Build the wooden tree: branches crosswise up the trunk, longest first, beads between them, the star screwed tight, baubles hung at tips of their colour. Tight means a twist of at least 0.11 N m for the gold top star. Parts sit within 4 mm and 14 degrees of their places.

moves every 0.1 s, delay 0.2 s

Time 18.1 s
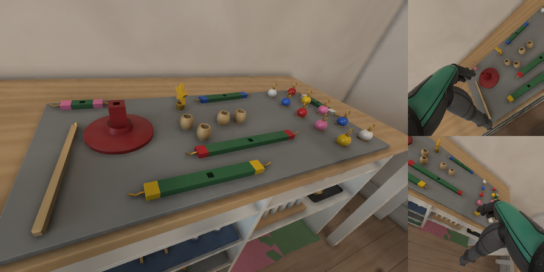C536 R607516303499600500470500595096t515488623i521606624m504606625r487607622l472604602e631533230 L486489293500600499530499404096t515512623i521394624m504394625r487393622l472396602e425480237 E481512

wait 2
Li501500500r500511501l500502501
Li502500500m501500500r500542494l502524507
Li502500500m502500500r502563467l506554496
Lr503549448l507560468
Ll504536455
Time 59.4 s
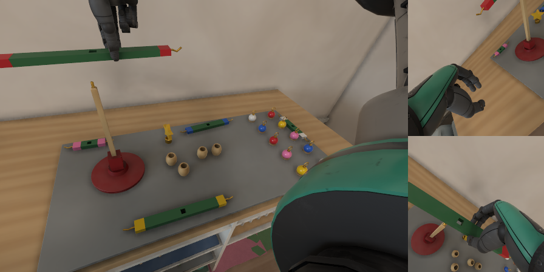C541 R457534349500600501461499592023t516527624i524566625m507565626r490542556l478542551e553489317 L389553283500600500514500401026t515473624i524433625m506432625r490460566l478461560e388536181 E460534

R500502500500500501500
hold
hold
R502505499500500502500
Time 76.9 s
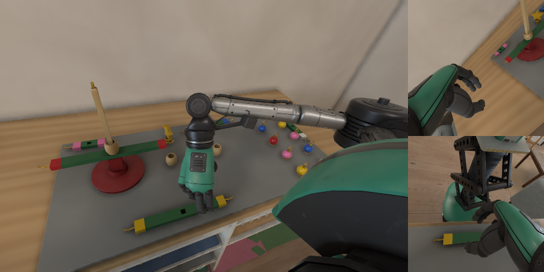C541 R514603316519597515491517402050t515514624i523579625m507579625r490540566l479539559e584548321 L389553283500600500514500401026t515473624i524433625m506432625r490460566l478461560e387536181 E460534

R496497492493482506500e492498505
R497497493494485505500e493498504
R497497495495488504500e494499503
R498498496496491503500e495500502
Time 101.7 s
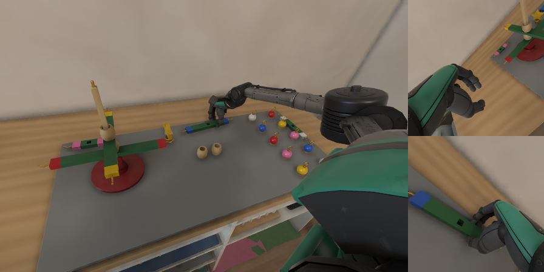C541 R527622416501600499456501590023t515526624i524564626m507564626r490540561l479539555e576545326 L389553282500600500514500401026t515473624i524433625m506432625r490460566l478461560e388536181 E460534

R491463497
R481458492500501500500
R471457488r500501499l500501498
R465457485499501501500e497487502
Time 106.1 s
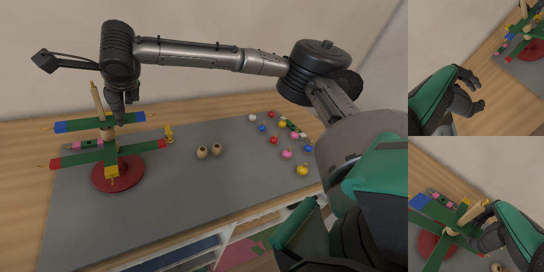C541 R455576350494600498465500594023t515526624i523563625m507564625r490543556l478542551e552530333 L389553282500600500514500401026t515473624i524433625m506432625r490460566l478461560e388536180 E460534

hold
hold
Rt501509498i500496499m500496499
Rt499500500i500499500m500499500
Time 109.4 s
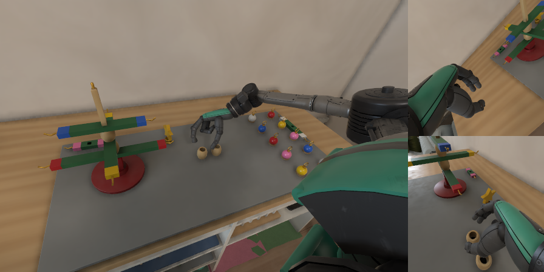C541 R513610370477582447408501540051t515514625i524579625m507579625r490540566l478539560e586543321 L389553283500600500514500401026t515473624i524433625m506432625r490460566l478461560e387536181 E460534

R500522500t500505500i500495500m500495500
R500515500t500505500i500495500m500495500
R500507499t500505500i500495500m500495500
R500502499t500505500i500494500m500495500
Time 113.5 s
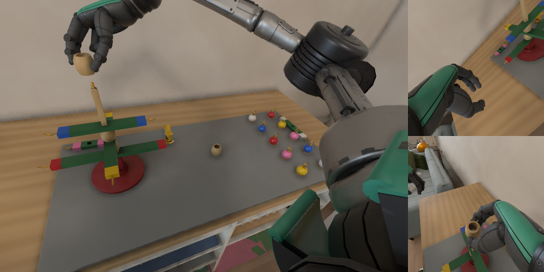C541 R446540347477582447408501540030t515524625i524569625m506568625r490542557l478541552e554524332 L389553283500600500514500401026t515473624i524433625m506432625r490460566l478461560e387536180 E460534

R501504500501500500500
R502508499502500499500
R502513499
R501516499501500500500
R501518500
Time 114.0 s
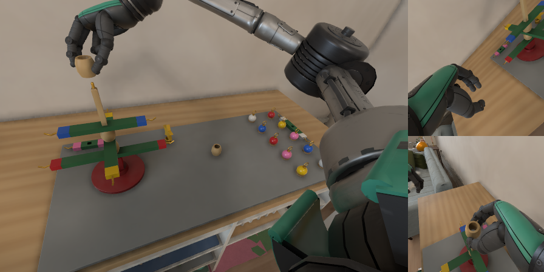C541 R446541347478582448408500540030t515524625i524569625m506568625r490542557l478541552e554524332 L389553283500600500514500401026t515473624i524433625m506432625r490460566l478461560e388536181 E460534

R501518500e504503500
R501522500
R500527500
R500532500
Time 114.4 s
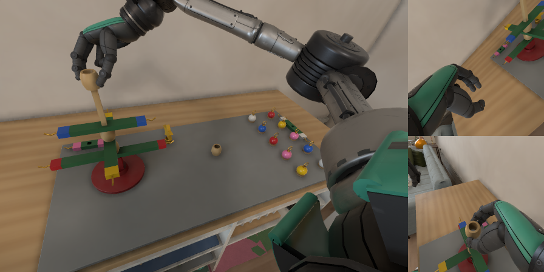C541 R447549347478583449408500540030t515524625i524569625m506568625r490542557l478541552e556526332 L389553283500600500514500401026t515473624i524433625m506432625r490460566l478461560e387536180 E460534

R500535500
R501536500
R501533499e502508500
R500523499
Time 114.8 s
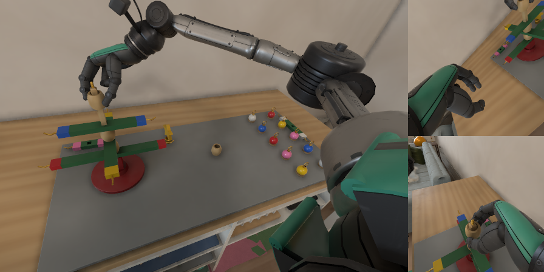C541 R447562347478583449408500540030t515524625i524569625m506568625r490542557l478541552e557531333 L389553283500600500514500401026t515473624i524433625m506432625r490460566l478461560e387536181 E460534

R500512500
hold
hold
R500501500t500506499i499496499r500501499
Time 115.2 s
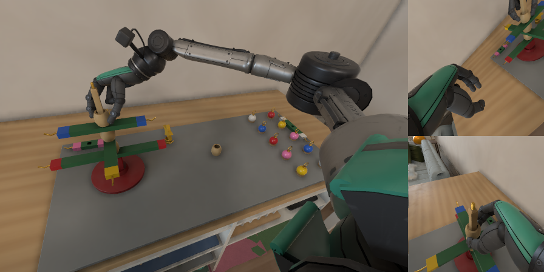C541 R447573347478583449408500540030t515524625i524569625m506568625r490542557l478541552e558534333 L389553283500600500514500401026t515473624i524433625m506432625r490460566l478461560e387536181 E460534

Rt500502500i500499500m500499500r500501500
Rt500499500i500501500m500501500r500499500
R501500500t500499500i500502500m500502500r500499500
R501497502t500498500i500502500m500502500
R502491505t500501500i500499500m500500499
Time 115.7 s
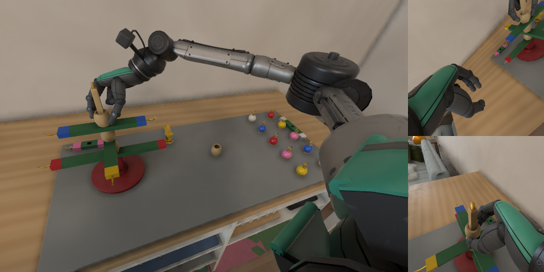C541 R447573347478583449408500540032t515522625i524570626m506569625r490542557l478541552e558534333 L389553283500600500514500401026t515473624i524433625m506432625r490460566l478461560e387536181 E460534

R505484509t500497500i500503500m500503500
R509481513500501499500t500496500i500505500m500505500r500500503l500500502
R519485516500506498500r500499504l500500503
R530492518500510497500r500499503l500499503
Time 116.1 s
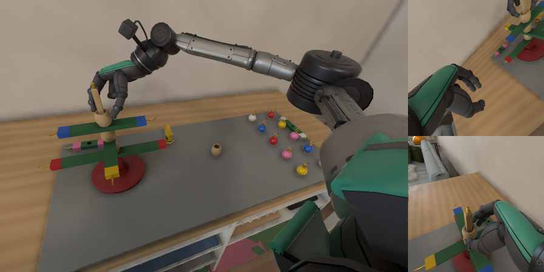C541 R448568350478583449409500540036t515521625i524572626m506572625r490541557l478541552e558534333 L389553283500600500514500401026t515473624i524433625m506432625r490460566l478461560e388536181 E460534

R542500519500515495500r500499505l500500503
R550506519500518494500l501498503
R554508519500520493500r500501503l501498503
R554509519500521493500r500500502l500500502
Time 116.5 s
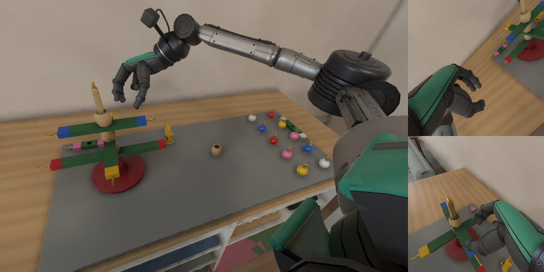C541 R463567358474584453417505556042t515518625i524576626m506575625r490540563l478541556e568532330 L389553283500600500514500401026t515473624i524433625m506432625r490460566l478461560e388536180 E460534

R554510519500521493500l500500502
R554510519500520493500
R552509518500519492500
R548507517500518493500
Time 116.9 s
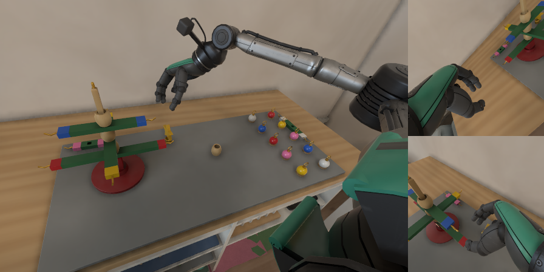C541 R486571367469587462440512579042t515518625i524576626m506575625r490540566l478539559e585533322 L389553283500600500514500401026t515473624i524433625m506432625r490460566l478461560e387536181 E460534

R536505513500514495500
R523504508500509496500
R510502504
hold
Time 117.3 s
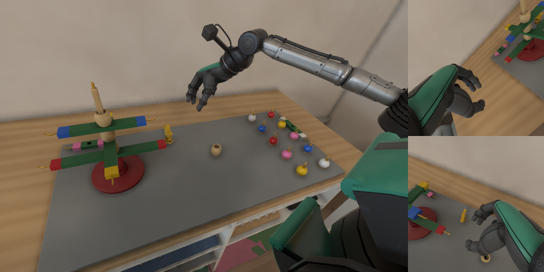C541 R504574373467590470461517591042t515518625i524576626m506575625r490540566l479539560e595535314 L389553283500600500514500401026t515473624i524433625m506432625r490460566l478461560e387536181 E460534

hold
R500500500
R500501500 L500500500
R500507500e499506501 L500506500e499516505
R499516500e499515502 L499516501e497534510
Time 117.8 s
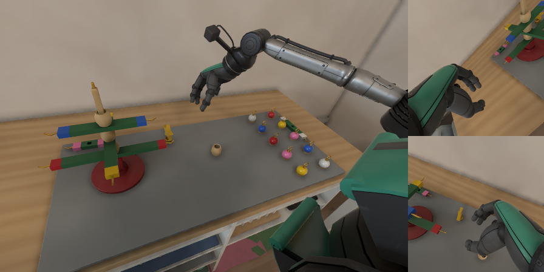C541 R506574374468590470463517591042t515518625i524576626m506575625r490540566l479539560e596535313 L389553283500600500514500401026t515473624i524433625m506432625r490460566l478461560e387536181 E460534

R499524501499500500500e499522502 L499526501499500499500e496544511
R499526501499500500500e500523501 L499527501e497544511
R500524500e500521501 L500524500e497539509
R501519499e501518500 L501518499e497534509
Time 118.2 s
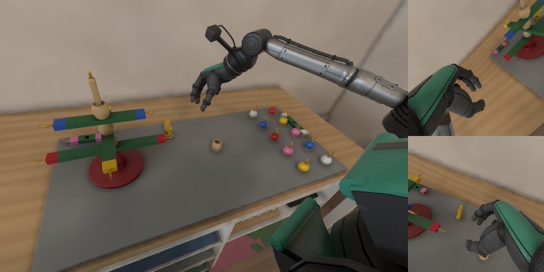C542 R507575372469590470463518591042t515518625i524576626m506575625r490540566l479539560e597534312 L390554281501600500514500401026t515473624i524433625m506432625r490460566l478461560e388542182 E460534

R501514499e501515499 L501513498e497531510
R501507499e501511499 L501507499e496529513
R500500499500500501500e501501498 L501501499500500501500e497519511
hold
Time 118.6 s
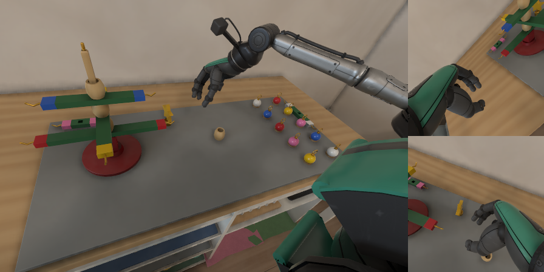C544 R511574368469590470464518591042t515518625i524576626m506575625r490540566l479539560e601532308 L394553278501600500514500401026t515473624i524433625m506432625r490460566l478461560e390548182 E460534

hold
hold
R501501500 L500501500
E502494
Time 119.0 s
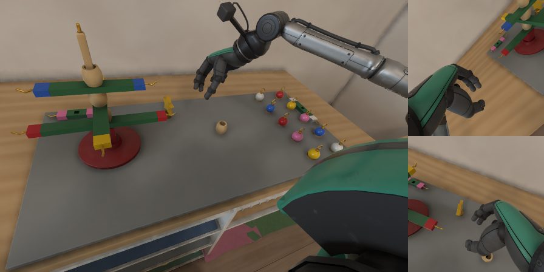C544 R512569367468590470464517591043t515518625i524576626m506575625r490540566l479539560e603528305 L395549276500600500514500401026t515473624i524433625m506432625r490460566l478461560e390548184 E460534

E510475
E519453
E523443
E519455
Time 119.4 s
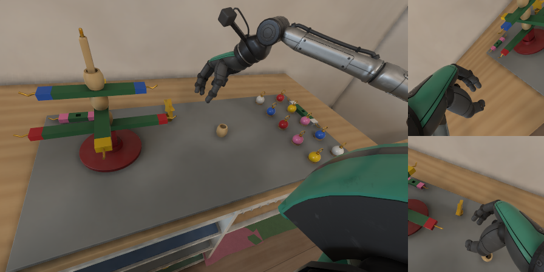C543 R514570366468590470465518592043t515518625i524576626m506575625r490540566l479539560e604529304 L396550277500600500513500401026t515473624i524433625m506432625r490460566l478461560e390549185 E461533

hold
hold
hold
hold
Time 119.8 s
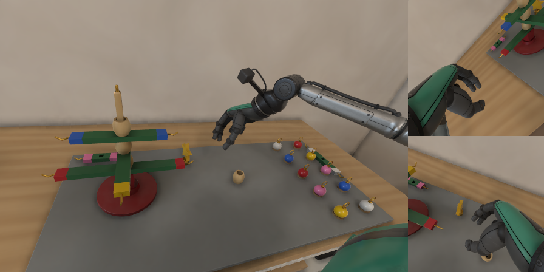C532 R526574363465590473472518594043t515518625i524576626m506575625r490540566l479539560e610533293 L401554284500600500504500400026t515473624i524433625m506432625r490460566l478461560e387553192 E465521

hold
hold
R512502503500504499500
R525504506500509498500
R539506510499515496500
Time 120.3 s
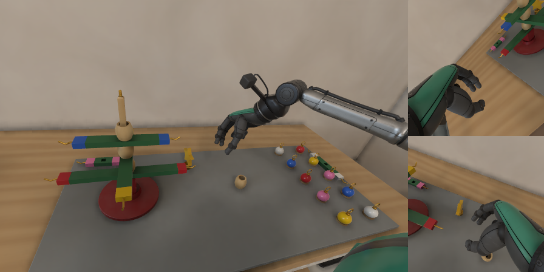C532 R527575363465590473473518595043t515518625i524576626m506575625r490540566l479539560e611533292 L401554284500600500504500400026t515473624i524433625m506432625r490460566l478461560e387553193 E466521

R549507513499519494500
R555507515499521493500
R557508516499521492500
R557508516499522492500
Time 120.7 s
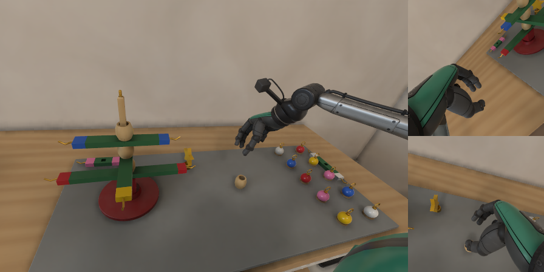C532 R545578368466592481498520598043t515518625i524576626m506575625r490540566l479539560e614528286 L401554284500600500504500400026t515473624i524433625m506432625r490460566l478461560e387553193 E466521

R556508516499522492500
R556508516499522492500
R557508516500521492500
R557508516500521491500
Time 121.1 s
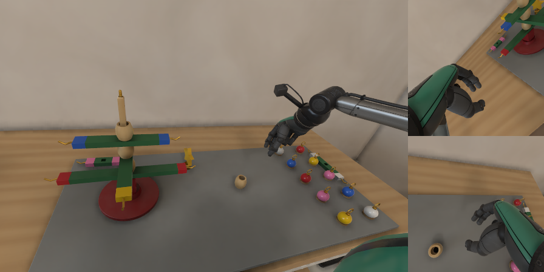C532 R570581375471595490531520593043t515518625i524576626m506575625r490540566l479539560e615523281 L401554284500600500504500400026t515473624i524433625m506432625r490460566l478461560e387553193 E466521

R556508516499522491500
R555508517499522492500
R556508518500522492500
R557509518500522492500
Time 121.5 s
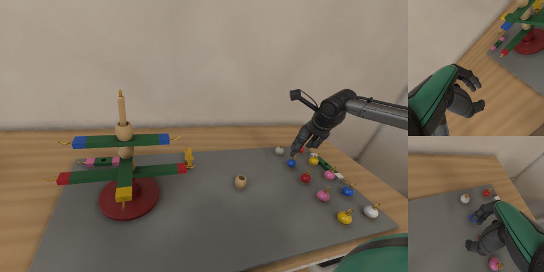C532 R595584382480598496561515578043t515518625i524576626m506575625r490540566l479539560e615522283 L401554284500600500504500400026t515473624i524433625m506432625r490460566l478461560e387553193 E466521

R556508518500522492500
R554508520500522492500
R552508521500521492500
R550511517500520492500
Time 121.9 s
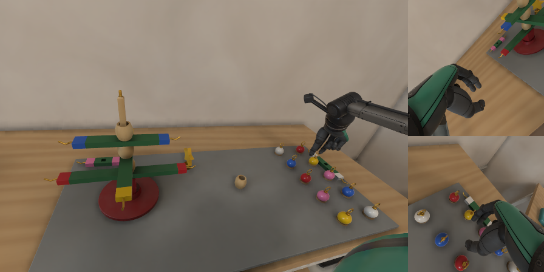C532 R620587389490600501584508554043t515518625i524576626m506575625r490540566l479539560e612528289 L401554284500600500504500400026t515473624i524433625m506432625r490460566l478461560e387553193 E466521

R546514511500518493500
R531514506500512495500
R515512503500506497500
R505506502
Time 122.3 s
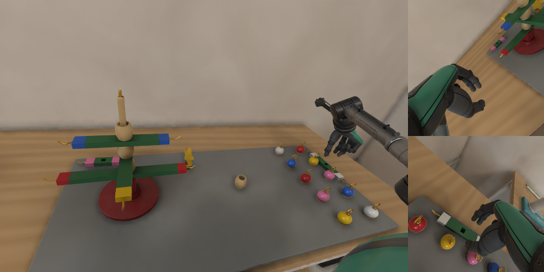C532 R641592395500600501596500529043t515518625i524576626m506575625r490540566l479539560e603544301 L401554284500600500504500400026t515473624i524433625m506432625r490460566l478461560e387553193 E466521

hold
hold
hold
R499506498499501501500
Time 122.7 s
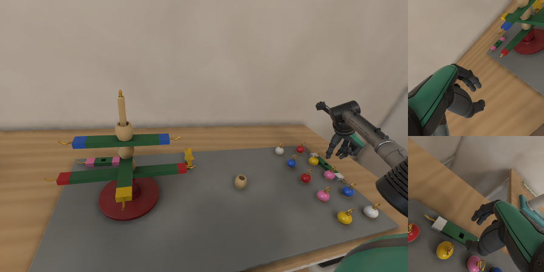C532 R643595396501600501597498526043t515518625i524576626m506575625r490540566l479539560e599547305 L401554284500600500504500400026t515473624i524433625m506432625r490460566l478461560e387553193 E466521

R498513495498501501500
R498521495
R500525496499500501500t500504500i499497500m500497500
R500523498t500506500i499494500m500495500
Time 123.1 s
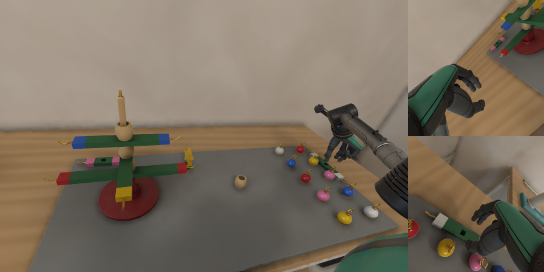C532 R643598394501600499597499525043t515518625i524576626m506575625r490540566l479539560e599548305 L401554284500600500504500400026t515473624i524433625m506432625r490460566l478461560e387553193 E466521

R500517499t500506500m500495500
R499509500t500506500i500494500m500495500
Rt500505500i500494500m500495500
Rt500506500i500499500m500495500
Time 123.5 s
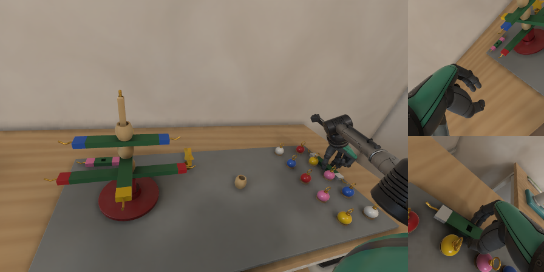C532 R643607394500600499597500525032t515523625i523570626m506570625r490540566l479539560e599550305 L401554284500600500504500400026t515473624i524433625m506432625r490460566l478461560e387553193 E466521

Rt500507499m500495500
Rt500505499i500495499m500499500
Rt500510497i500491498m500496498r500501499l500500498
Rt501516495i499488497m499494497r500500497l501500497
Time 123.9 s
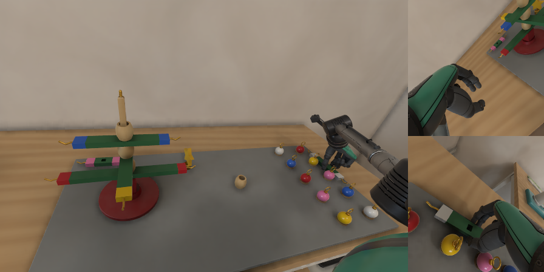C532 R643607394500600499597500525028t515526625i524570626m506566626r490540566l479539560e599551305 L401554284500600500504500400026t515473624i524433625m506432625r490460566l478461560e387553193 E466521

Rt501517495m499492497
Rt500514496r500500497l501501497
R499501500500500500500m500490496r500500497
Rl500500498
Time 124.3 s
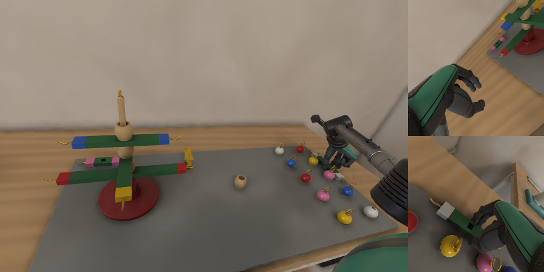C532 R643607394500600499597500525023t516529624i524569626m506567625r491540563l479539557e598551305 L401554284500600500504500400026t515473624i524433625m506432625r490460566l478461560e387553193 E466521

Rr500500497l500500498
R498500500
R498494500m500491497r499501497l500501498
R498485500
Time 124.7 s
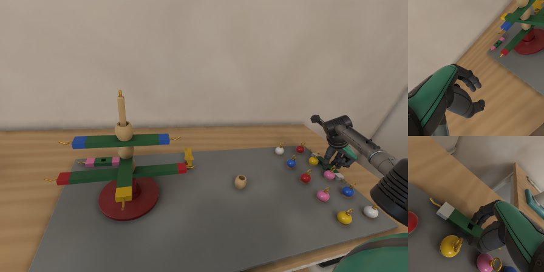C532 R643607394500600499597500524023t516529624i524568626m506567625r491540560l479540554e598551305 L401554284500600500504500400026t515473624i524433625m506432625r490460566l478461560e387553193 E466521

R496470500500498500500
R492460501500494500500r500501499l500501498
R483456502500488500500
R474455504500483501500
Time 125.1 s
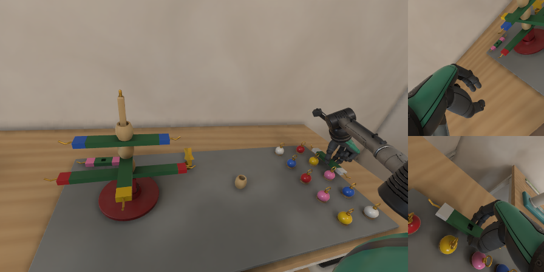C532 R642599394500600499596500527023t516528624i524567625m506566625r490541557l478541552e600548304 L401554284500600500504500400026t515473624i524433625m506432625r490460566l478461560e387553193 E466521

R468455505500479501500i499492498r500501499
R465454506500476501500
R464454506500476500500
R465455506500476501500
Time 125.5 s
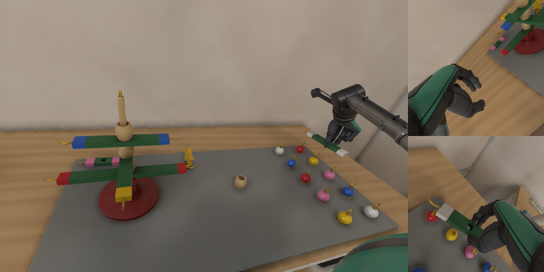C532 R630580396500600499586500551023t516528624i524567625m506566625r490542556l478542551e606540299 L401554284500600500504500400026t515473624i524433625m506432625r490460566l478461560e387553193 E466521

R466456506500476501500
R467457505500476501500e494503510
R467458504499477501500e489504513
R466459503500477501500e485504516
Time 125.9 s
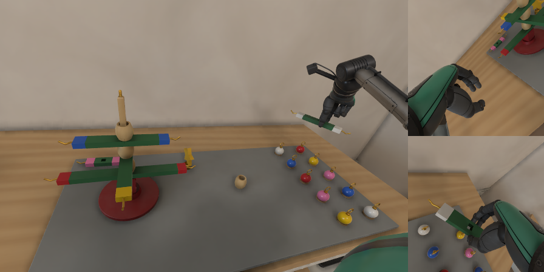C532 R615561399500600499563501578023t516528624i524567625m506566625r490542556l478542551e607537298 L401554284500600500504500400026t515473624i524433625m506432625r490460566l478461560e387553193 E466521

R462466498500477501500
R459475492500477501500
R454482485500477501500
R451488480500476501500
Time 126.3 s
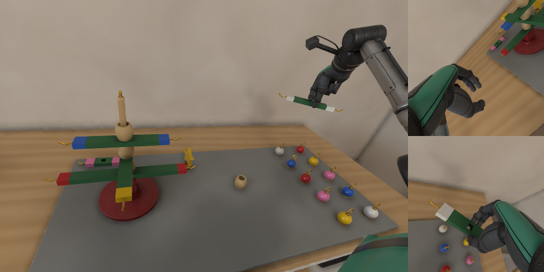C532 R599546399499600498532502595023t516528624i524567625m506566625r490542556l478542551e602539303 L401554284500600500504500400026t515473624i524433625m506432625r490460566l478461560e387553193 E466521

R449490478499476501500
R449491478499477501500
R448492479499477501500
R448492479499477501500
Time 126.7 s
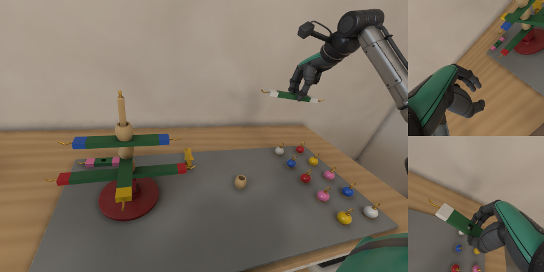C532 R578540391500600498498502600023t516528624i524567625m506566625r490542556l478542551e603538302 L401554285500600500504500400026t515473624i524433625m506432625r490460566l478461560e387553193 E466521

R448492478499476501500e491505508
R448492478500476501500e488504511
R448491478500477501500e483507514
R448492478499477501500e477508518
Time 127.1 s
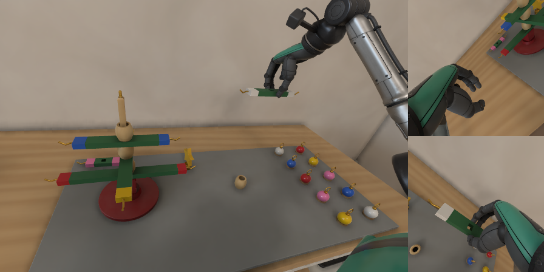C532 R556537382501600498463502593023t516528624i524567625m506566625r490542556l478542551e600540305 L401554285500600500504500400026t515473624i524433625m506432625r490460566l478461560e387553193 E466521

R448491479499476501500e475505518
R448492479499476501500
R449491478499477501500
R449491478499477501500
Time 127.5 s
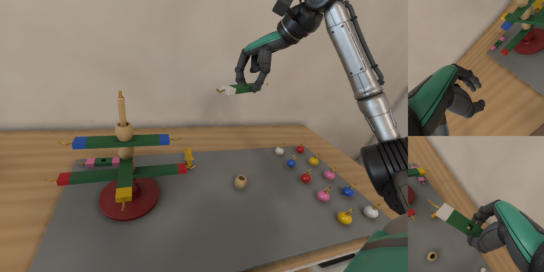C532 R533533373501600498433502575023t515528624i524567625m506566625r490542556l478542551e591542311 L401554284500600500504500400026t515473624i524433625m506432625r490460566l478461560e387553193 E466521

R449491478499477501500
R449491479500477501500
R449491479500476501500e468490511
R449491479499476501500e469487508
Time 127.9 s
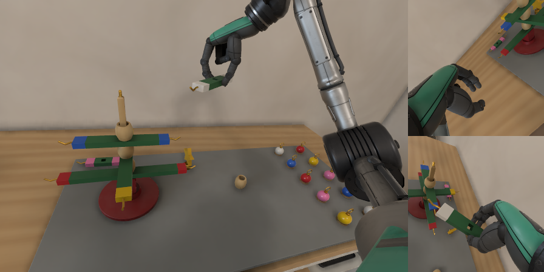C532 R511529364501600497412502547023t515528624i524567625m506566625r490542556l478542551e577543319 L401554284500600500504500400026t515473624i524433625m506432625r490460566l478461560e387553193 E466521

R449490478499477501500
R449491478500477501500
R449492479500477501500
R449492479500477501500e458484500
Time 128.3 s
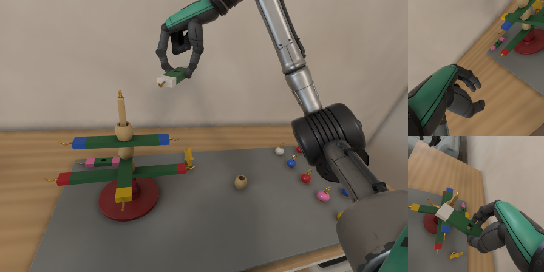C532 R489525355501600497401502514023t515528624i524567625m506566625r490542556l478542551e561538323 L401554285500600500504500400026t515473624i524433625m506432625r490460566l478461560e387553193 E466521

R454494480500479501500e465482497
R462497483500483501500e469486496
R475501489500489501500m499491496r500501500
R487505495500494501500
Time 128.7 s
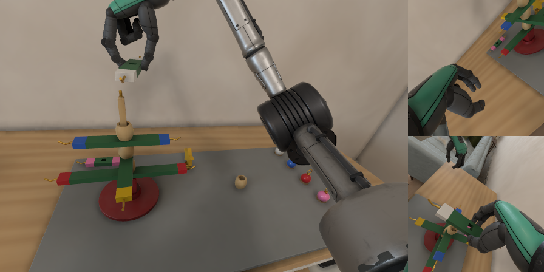C532 R468523346502600497402501481023t515528624i524567625m506566625r490542556l478542551e543532323 L401554285500600500504500400026t515473624i524433625m506432625r490460566l478461560e387553193 E466521

R496503499
hold
hold
hold
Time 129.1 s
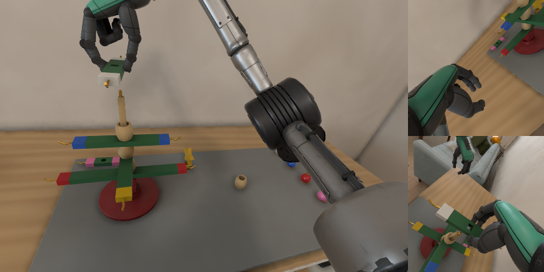C532 R463524344501600497404500473023t515528624i524566625m506566624r490543556l478542551e537530322 L401554284500600500504500400026t515473624i524433625m506432625r490460566l478461560e387553193 E466521

R501503500501499500500
R502508500
R503513500501498500500
R503517500
